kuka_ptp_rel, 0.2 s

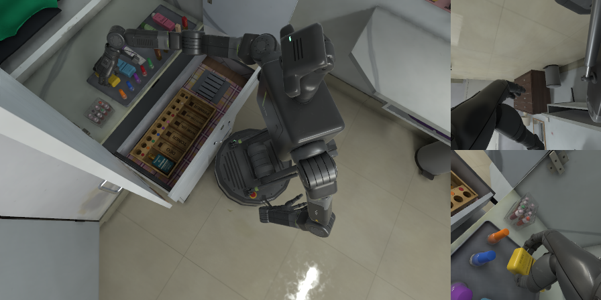R joints 62 42 -27 44 69 -65 -61, 648 -479 786, 13 -17 -98, 79 62 0, 44, tips 15 17 124, 24 76 125, 6 76 125, -9 40 58, -21 39 53. L joints -10 35 -42 70 50 -110 48, -104 310 546, -92 -21 34, 40 -46 79, 96, tips 15 12 123, 21 -106 124, 4 -106 125, -13 -107 122, -28 -104 102. Torso joints 221. Base. Camera 409 278 1815, -15 -26 -95, -95 30 7

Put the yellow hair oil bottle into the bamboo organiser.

R: PTP_REL {A1 -0.10, A2 4.52, A3 -2.00, A4 10.52, A5 1.71, A6 -4.16, A7 8.43}
R: GRIP(29.3)
R: SET_thumb({thumb_x 0.9, thumb_y -0.1, thumb_z -0.8})
R: SET_ring({ring_x -0.9, ring_y 0.9, ring_z -1.2})
R: SET_little({little_x -0.4, little_y 1.1, little_z -0.8})
L: PTP_REL {A1 0.03, A2 -0.03, A3 -0.02, A4 -0.07, A5 -0.01, A6 0.01, A7 -0.02}
